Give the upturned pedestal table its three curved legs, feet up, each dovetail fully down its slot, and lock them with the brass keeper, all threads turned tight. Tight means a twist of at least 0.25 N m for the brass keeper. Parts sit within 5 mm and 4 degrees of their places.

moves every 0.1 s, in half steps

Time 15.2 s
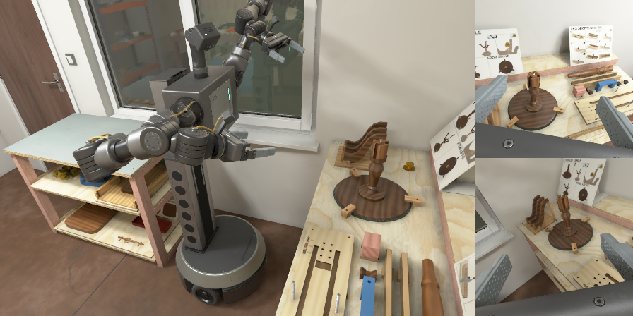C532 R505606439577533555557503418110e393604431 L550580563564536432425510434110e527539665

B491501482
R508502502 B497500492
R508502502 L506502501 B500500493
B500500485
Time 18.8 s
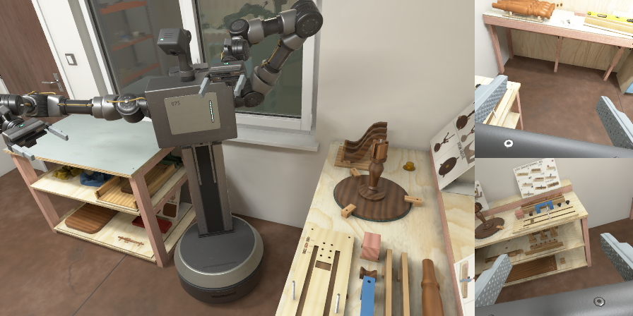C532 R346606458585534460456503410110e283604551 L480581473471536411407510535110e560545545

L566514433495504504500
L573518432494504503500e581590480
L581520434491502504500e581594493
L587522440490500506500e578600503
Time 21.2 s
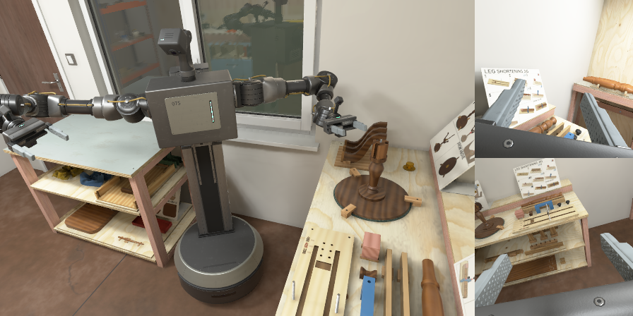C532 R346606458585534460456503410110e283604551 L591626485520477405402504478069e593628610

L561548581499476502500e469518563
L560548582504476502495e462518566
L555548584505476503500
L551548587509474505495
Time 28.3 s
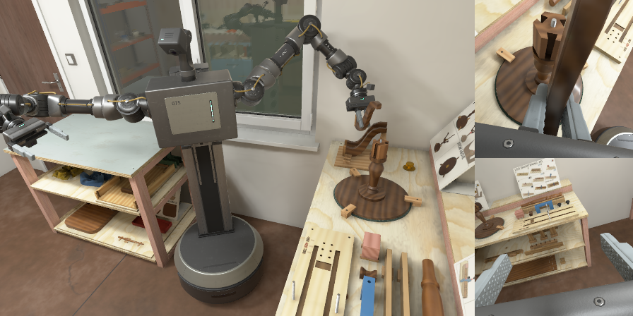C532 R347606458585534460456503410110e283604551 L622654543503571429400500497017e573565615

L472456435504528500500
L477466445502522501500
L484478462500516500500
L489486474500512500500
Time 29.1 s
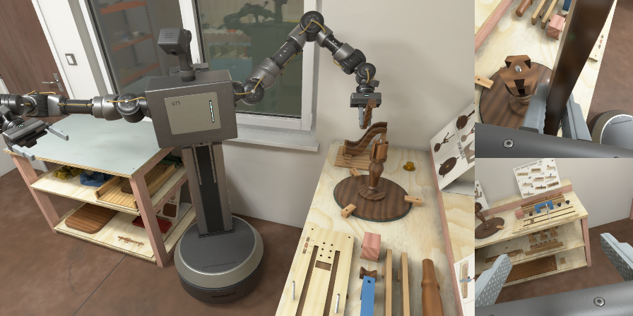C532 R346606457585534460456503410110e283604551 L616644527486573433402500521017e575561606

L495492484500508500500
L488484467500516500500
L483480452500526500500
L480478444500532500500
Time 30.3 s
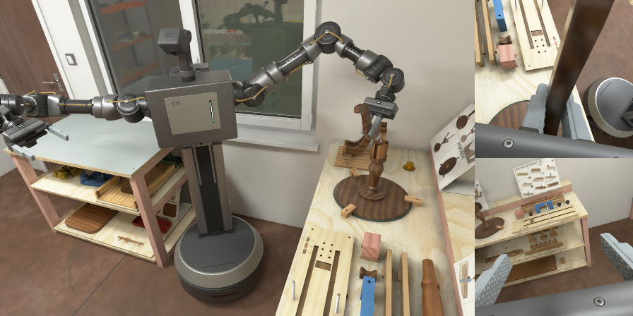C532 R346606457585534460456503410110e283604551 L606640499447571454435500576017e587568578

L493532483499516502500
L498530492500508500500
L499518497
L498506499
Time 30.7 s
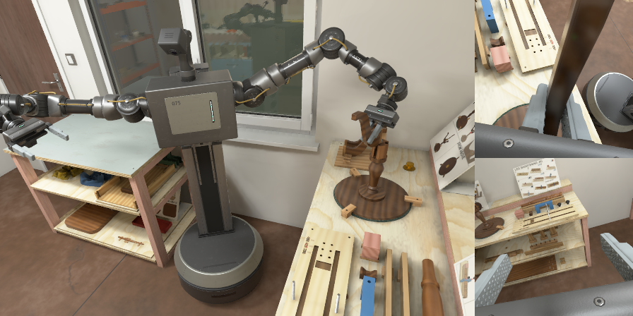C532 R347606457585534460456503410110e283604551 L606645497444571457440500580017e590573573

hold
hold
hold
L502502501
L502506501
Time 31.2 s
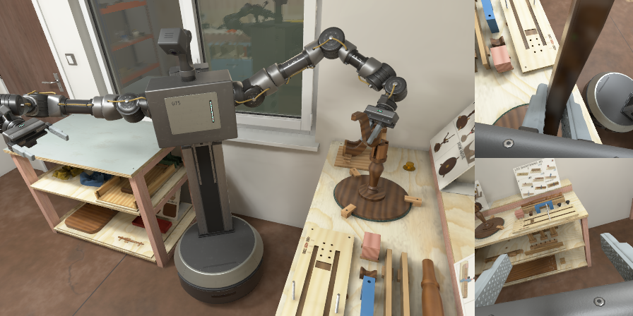C532 R346606457585534460456503410110e283604551 L606646497444571457439500580017e590573573

L499508502
L499508502
L502508501
L502508501
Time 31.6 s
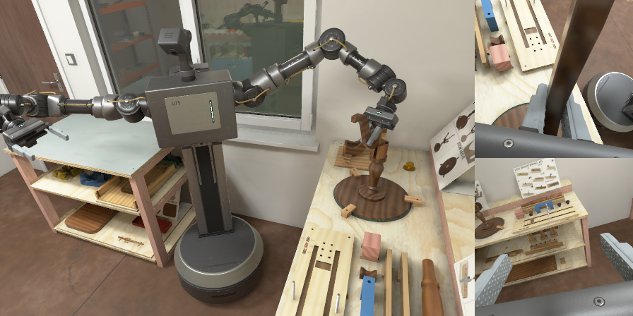C532 R346606457585534460456503410110e283604551 L606648498444571457439500580017e590574572

L500506500
L500508500
L500510500
L500510500
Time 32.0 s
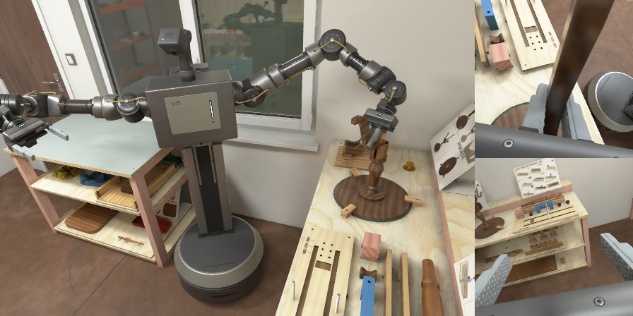C532 R346606457585534460456503410110e283604551 L606650498444571457439500580017e591575572

L499510502
L499512502
L500512500
L500510500
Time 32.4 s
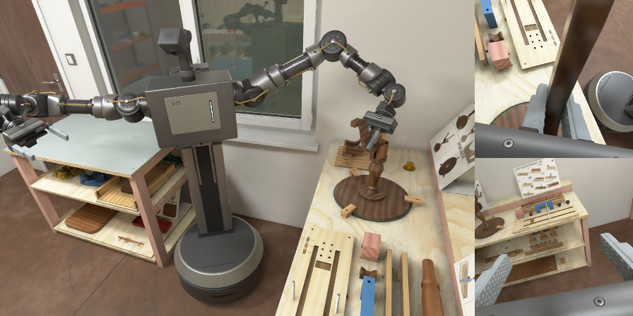C532 R346606457585534460456503410110e283604551 L606652498444571457439500580017e591576571

L500510500
L500510500
L500510500
L500510500
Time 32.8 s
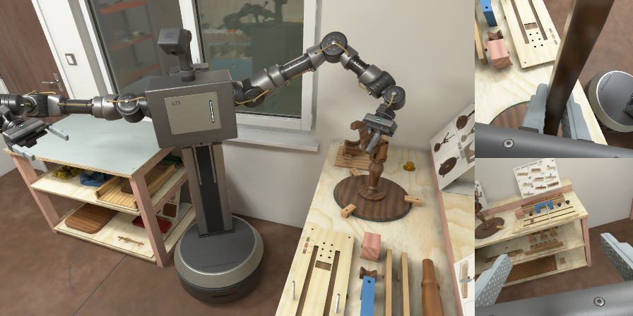C532 R346606457585534460456503410110e283604551 L606655498444571457439500580017e592577571

L500510500
L500510500
L500510500
L499512502
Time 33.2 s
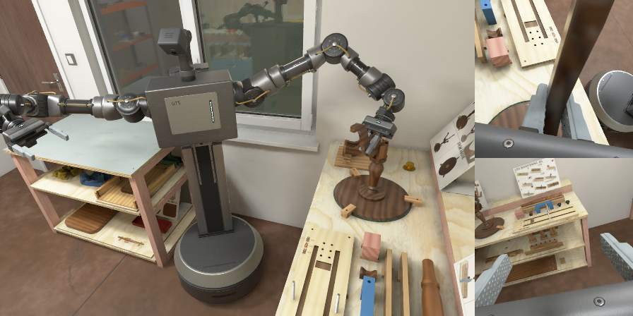C532 R346606457585534460456503410110e283604551 L606657498444571457439500580017e592578570

L499512502
L500512500
L500510500
L500510500
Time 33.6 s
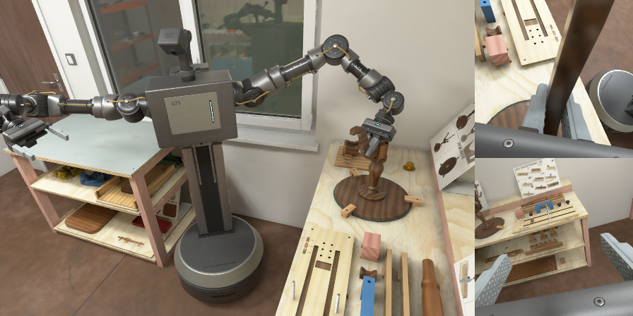C532 R346606457585534460456503410110e283604551 L606660498444571457439500580017e593579570

L500510500
L500510500
L500510500
L500510500
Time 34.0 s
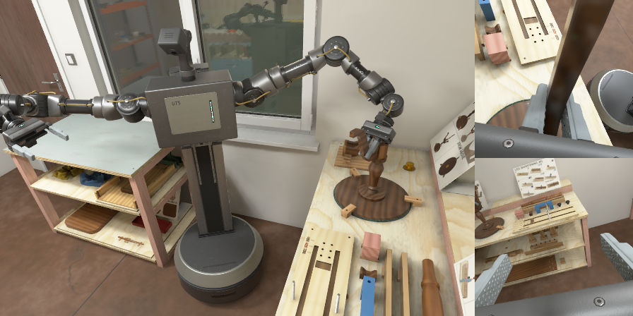C532 R346606457585534460456503410110e283604551 L606662498444571457439500580017e593580569

hold
L500498500
hold
hold
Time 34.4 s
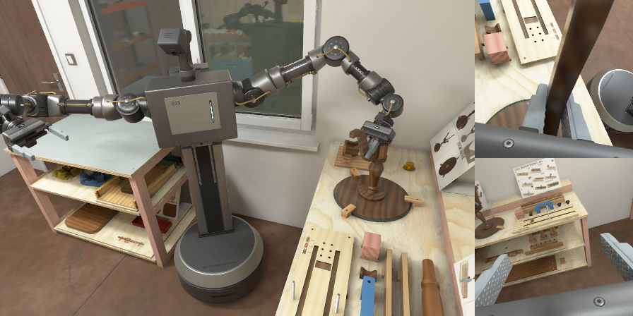C532 R346606457585534460456503410110e283604551 L606662497444571457439500579017e593580569

hold
hold
hold
L501500503500500500528
hold
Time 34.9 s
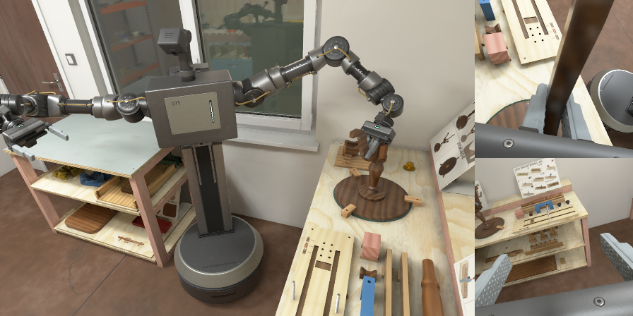C532 R346606457585534460456503410110e283604551 L606662498444571457439500579017e593580569

hold
hold
hold
hold
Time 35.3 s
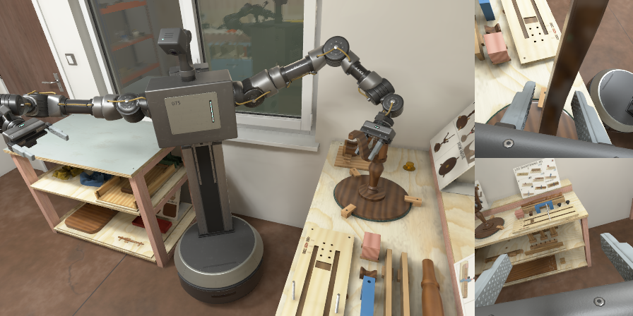C532 R346606457585534460456503410110e283604551 L606662498444571457439500580045e593580569

L508492506500498500500
L522476519500496500500
L536462535501486498500
L548458551501474498500
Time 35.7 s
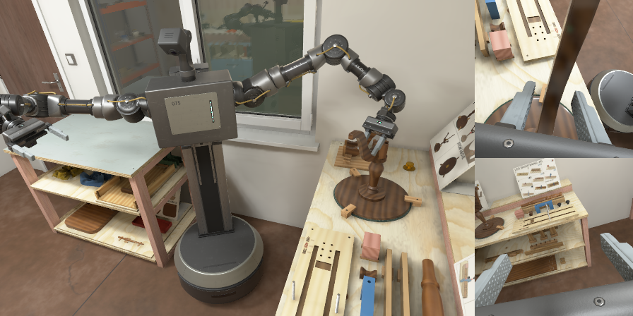C532 R347606457585534460456503410110e283604551 L610658501447571455436500576045e593579573

L548462558501466498500
L542472557503464499500
L539482550504464497500
L536490547504464497500
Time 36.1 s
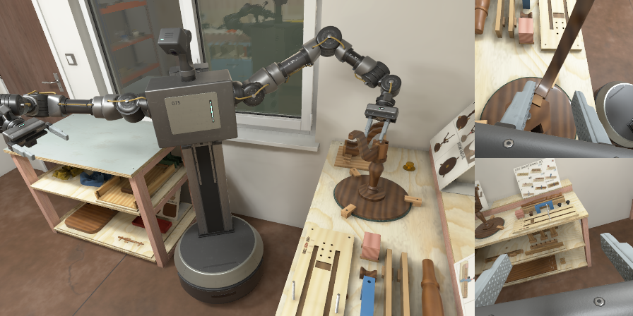C532 R346606458585534460457503410110e283604551 L620651513461573444418500557045e589573587

L534494546504464497500
L532496547503462499500
L530500546503462499500
L529506543503464499500
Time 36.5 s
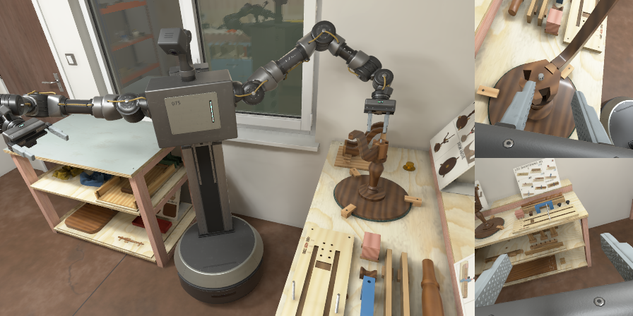C532 R346606458585534460457503410110e283604551 L626650523478574437405500532045e585569597

L530512541503464499500
L531518539503462499500
L531528539503462499500
L527540539500462500500
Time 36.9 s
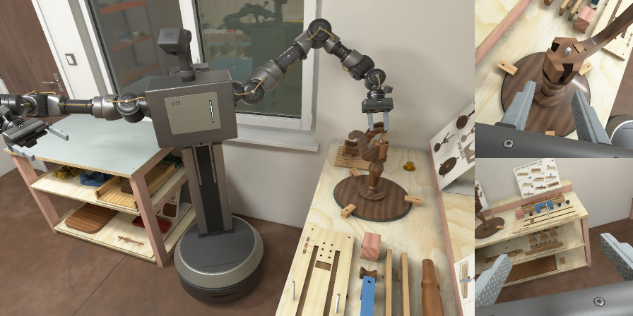C532 R346606457585534460457503410110e283604551 L633654532497575434400500505045e582568603

L524552540497462501500
L517562543497464501500
L509568550498464499500
L499560556496464498500
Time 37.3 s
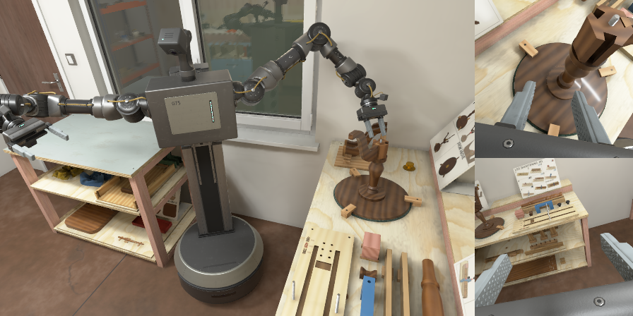C532 R347606458585534460457503410110e283604551 L637667541514574434402500478045e582573610

L490552565496462498500
L484542571498462499500
L483534575500462500500
L482528576500462500500
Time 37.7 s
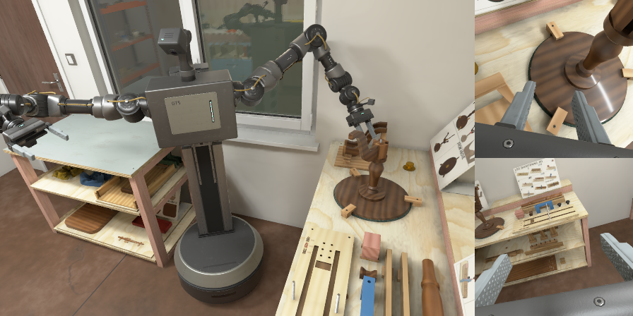C532 R346606458585534460456503410110e283604551 L634677556533573440412500452045e579575618

L481524578500462500500
L480522580502462501500
L479520582502462501500
L478520583502462501500
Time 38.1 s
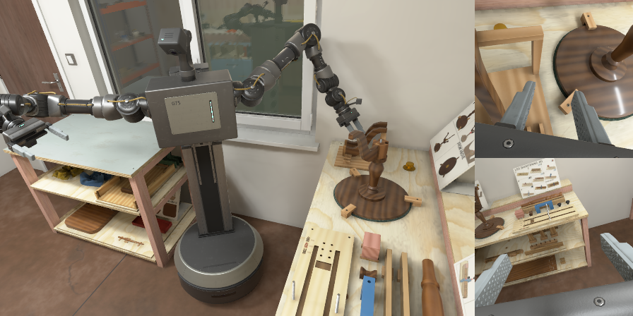C532 R346606458585534460456503410110e283604551 L630681573548573451429500430045e573575625

L477524585502464501500
L478526583502464501500
L479530577502466501500
L479534568502468501500
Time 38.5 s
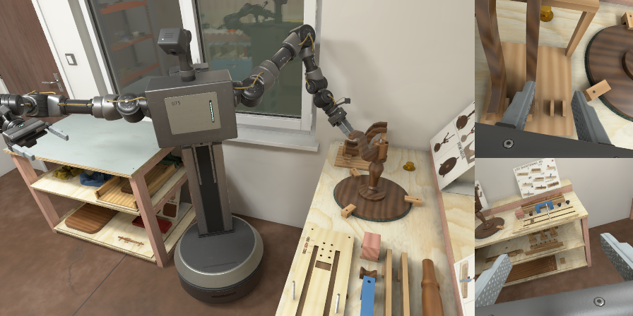C532 R346606458585534460456503410110e283604551 L625686589558573464448500415045e569577632

L484534551500476500500
L490534531500486500500
L497526514502494501500
L500514504
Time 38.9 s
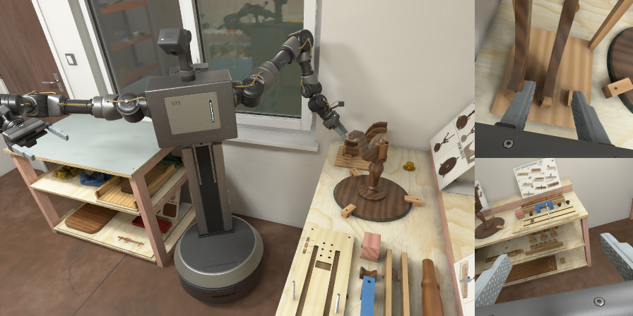C532 R346606458585534460457503410110e283604551 L622694598562574474461500408045e569582636

hold
hold
hold
L514512494
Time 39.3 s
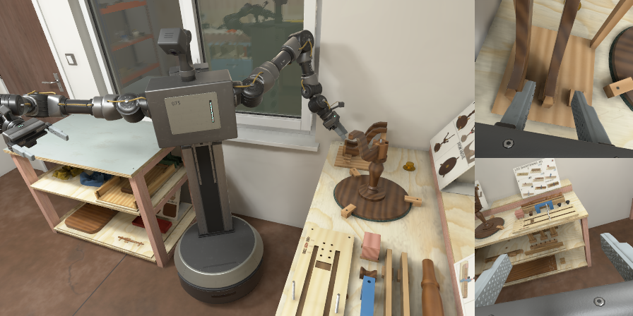C532 R346606457585534460456503410110e283604551 L622694598562574474461500408045e569583636

L530526487498500499500
L544540481
L553548478
L555552477499500497500
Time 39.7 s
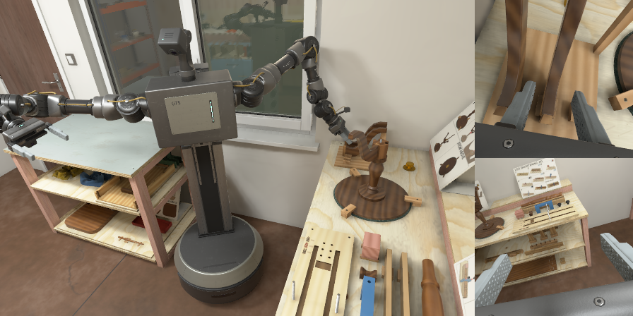C532 R346606458585534460456503410110e283604551 L631702595562573473461500408045e576591632

L553550477
L543542480
L533536486e520536484
L524524490
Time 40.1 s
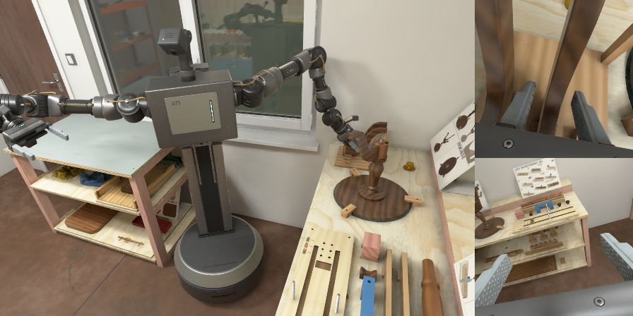C532 R347606457585534460456503410110e283604551 L640711591563573473461500408045e583601627

L514516494
L507508499
hold
hold
L498498499500500500460
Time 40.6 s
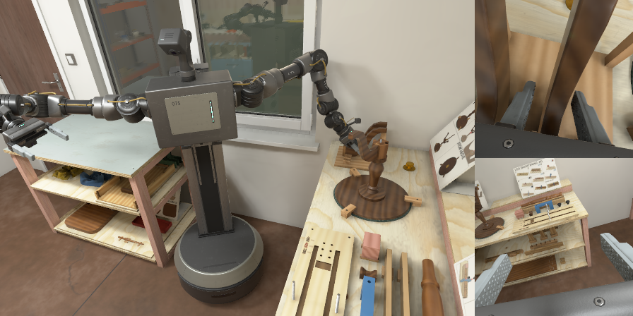C532 R346606457585534460456503410110e283604551 L643714590563573473461500408045e584603626

L500498500500500500460
L500500500500500500460
L500500500500500500467
hold
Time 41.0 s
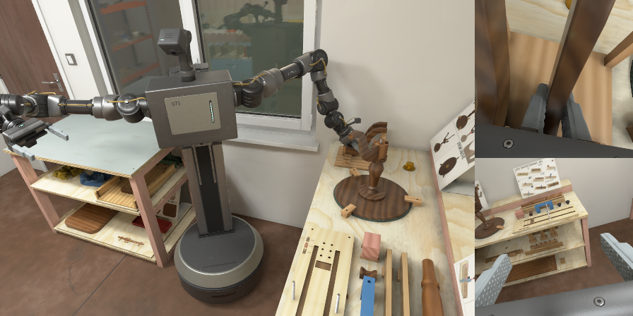C532 R346606457585534460456503410110e283604551 L642713590563573473461500408018e584603626

hold
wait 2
L500476500
L501446498
L499416493
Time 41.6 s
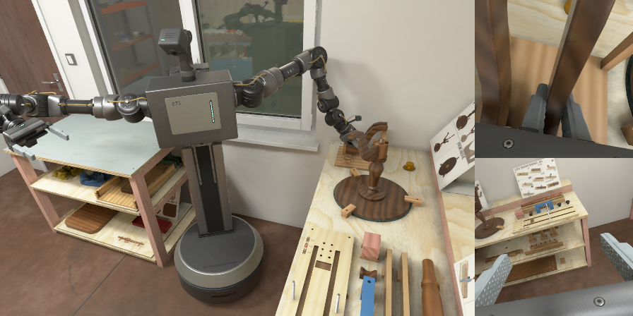C532 R347606458585534460456503410110e283604551 L643708590563573473461500408018e582599627

L500398484
L500392470
L503396456500502500500e472424494
L506406442499504497500
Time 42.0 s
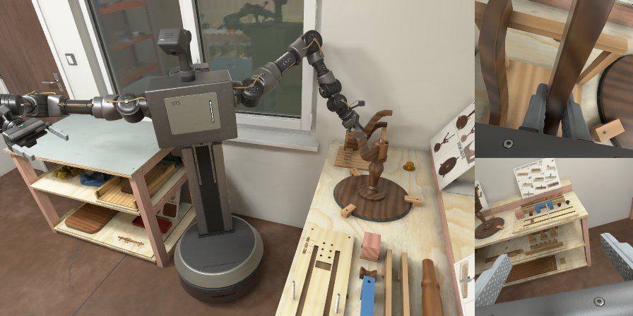C532 R346606457585534460456503410110e283604551 L643686584563573473461500408018e576581626

L506412433
L507416424500504500500
L507420420
L511426415501504503500
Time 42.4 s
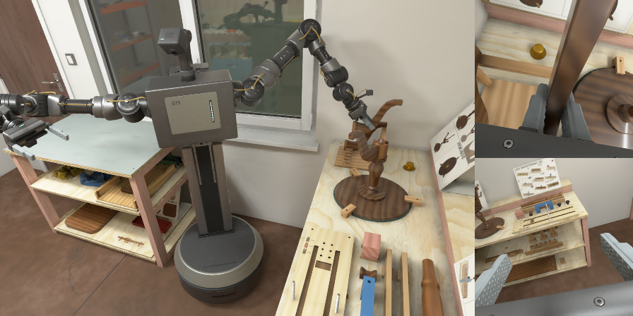C532 R346606458585534460456503410110e283604551 L644668568563572472458500409018e574569619

L517428414501502503500
L519438410501500503500
L515444404
L516448399500498500500
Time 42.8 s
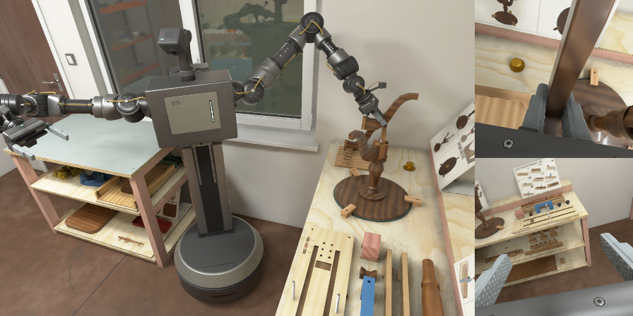C532 R346606458585534460456503410110e283604551 L648655549561574472458500409018e576562606

L514452398
L512456397498498499500
L511456395499498497500
L511462395499498497500
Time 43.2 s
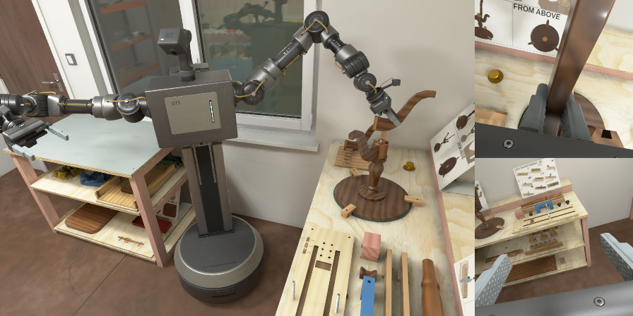C532 R346606458585534460456503410110e283604551 L651645527562574473460500408018e579560590

L509470394499498497500e509496407
L510486405499498497500
L509502421498498499500
L505518448
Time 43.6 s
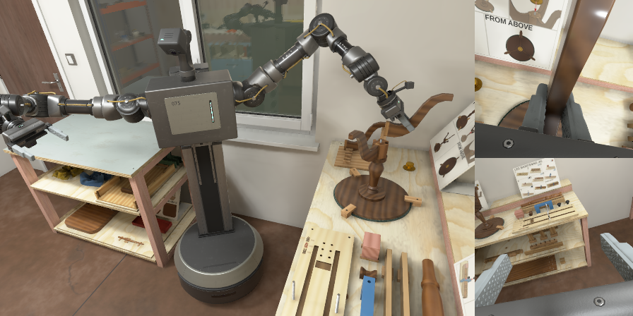C532 R346606457585534460456503410110e283604551 L653642507563573474461500408018e582560572

L503526477498500499500
L501518494
hold
L497498501
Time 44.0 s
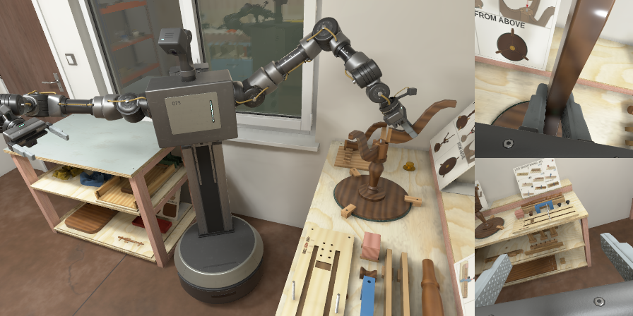C532 R347606458585534460456503410110e283604551 L654646504563573473462500408018e584563569

hold
hold
hold
L500502500
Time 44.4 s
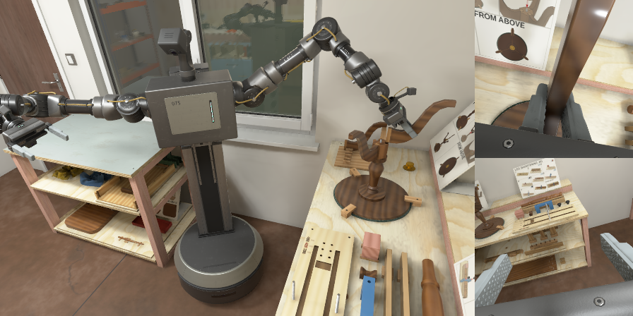C532 R346606457585534460456503410110e283604551 L653646504563573473461500408018e584563569

L500506500
L500508500
L500508500
L498508499
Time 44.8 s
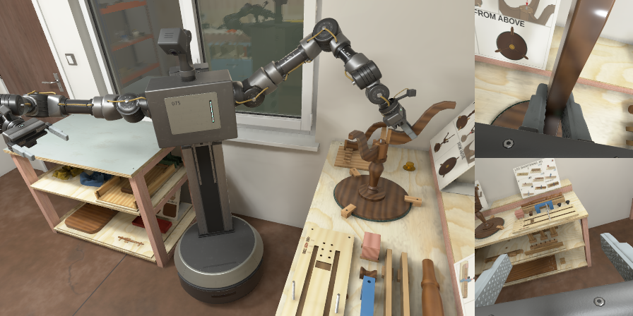C532 R346606457585534460456503410110e283604551 L653647504563573473461500408018e584564569

L497508501
L497506501
L499506502
L500508500
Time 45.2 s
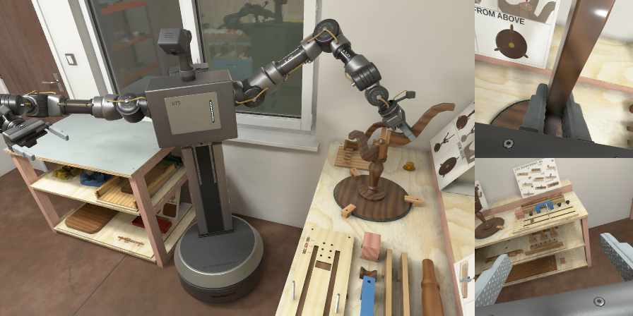C532 R346606457585534460456503410110e283604551 L653649504563573473461500408018e585565569

L500510500
L500512500
L500512500
L500510500
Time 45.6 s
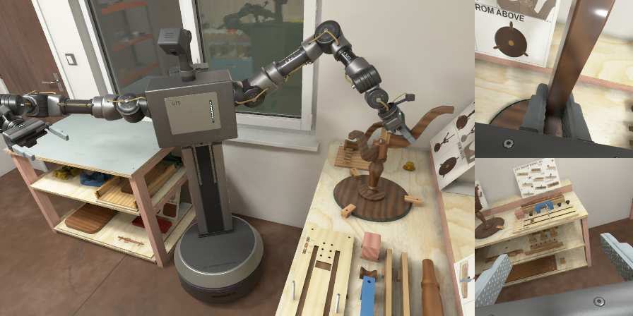C532 R346606457585534460456503410110e283604551 L653652504563573473461500408018e586566569

L500510500
L499510502
L499510502
L500510500
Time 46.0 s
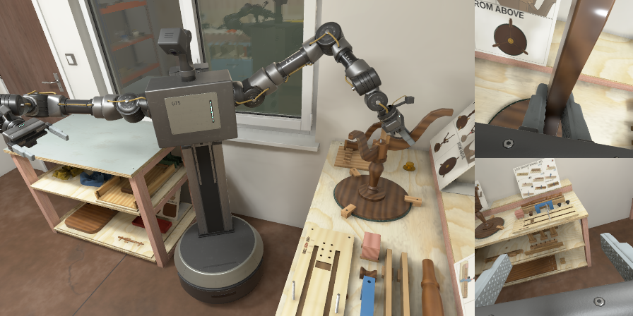C532 R346606457585534460456503410110e283604551 L653654504563573473461500408018e587568568

L500510500
L500510500
L500510500
L500510500
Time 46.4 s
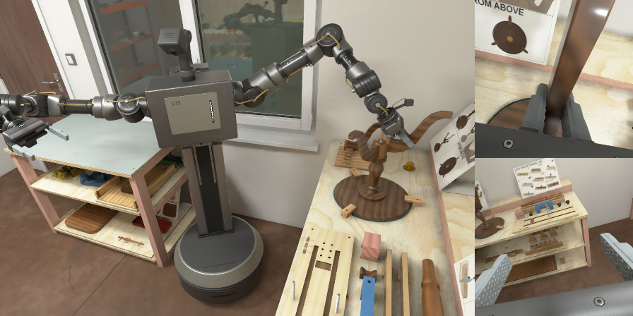C532 R346606457585534460456503410110e283604551 L653656504563573473461500408018e587569568

L500510500
L499512502
L499512502
L500510500
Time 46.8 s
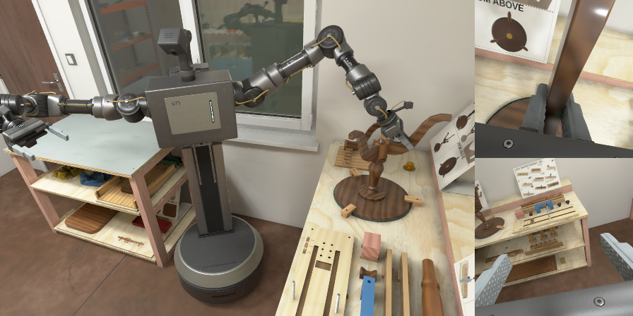C532 R346606457585534460456503410110e283604551 L653659504563573473462500408018e588571568

L500510500
L500510500
L500510500
L500510500
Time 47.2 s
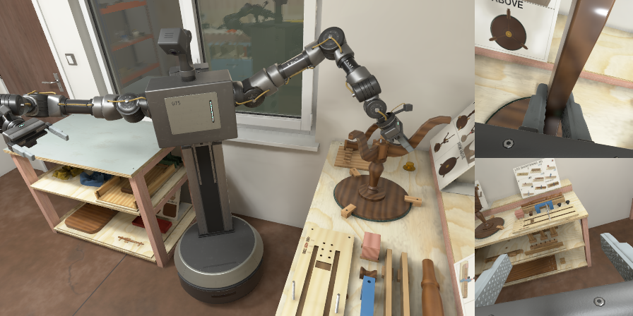C532 R346606457585534460456503410110e283604551 L653661504563573473461500408018e589572567

L499512502
L497508501
L500498500
L500498500
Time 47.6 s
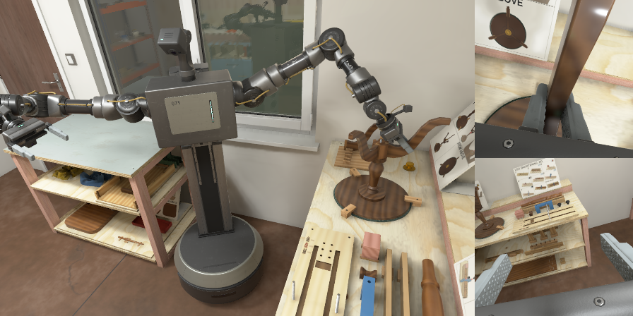C532 R346606458585534460456503410110e283604551 L653662504563573473461500408018e590573567

hold
hold
hold
hold
L500500500500500500528
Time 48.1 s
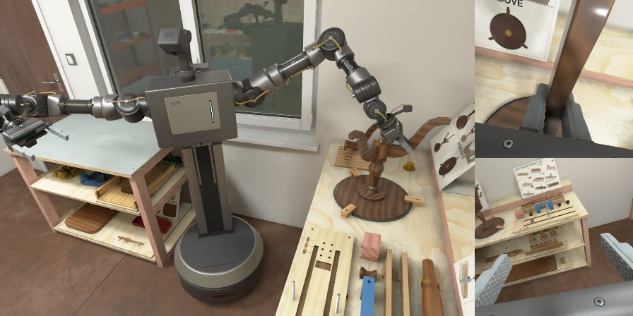C532 R346606457585534460456503410110e283604551 L653662504563573473461500408018e589573567

hold
hold
hold
hold
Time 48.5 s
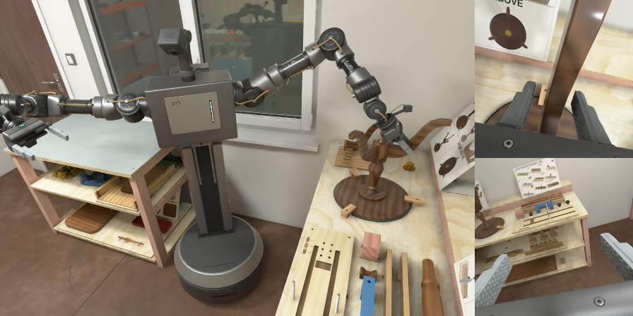C532 R346606457585534460456503410110e283604551 L653662504563573473461500408046e589573567

hold
L495496504
L481480515
L469466533
L464462562501500503500
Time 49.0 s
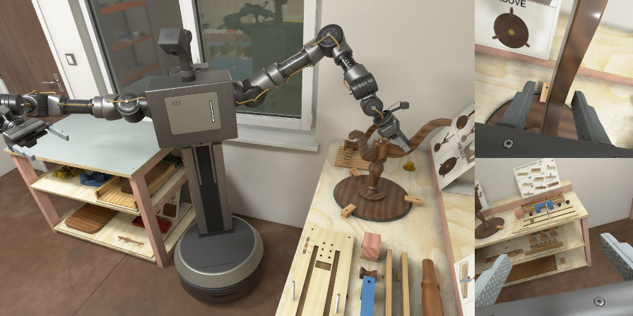C532 R347606457585534460456503410110e283604551 L650659507563573473461500408046e587569571

L468472589503502506500
L483496607505502507500
L497520607504500509500e484488573
L503544604503498511500e491502559
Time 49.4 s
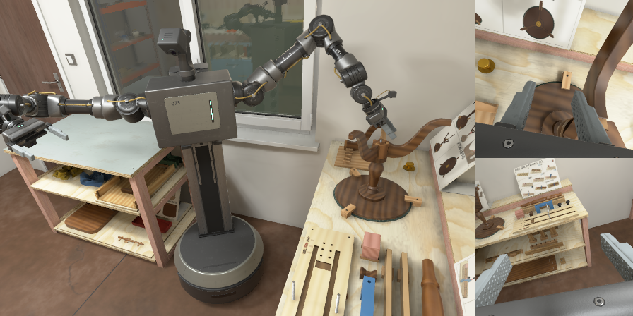C532 R346606458585533460457503410110e283604551 L645657528560576474461500408046e583563587

L502558598504496509500
L495564593505496507500
L490562590503496506500
L485558596502496505500
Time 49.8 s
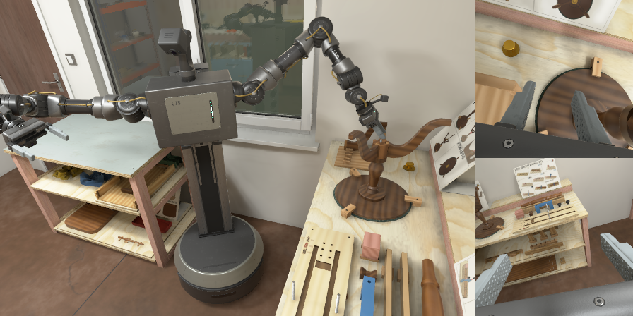C532 R346606457585534460457503410110e283604551 L645670548556580478463500407046e582566598

L478550600501496503500
L476538600501498503500
L474532604
L472526607
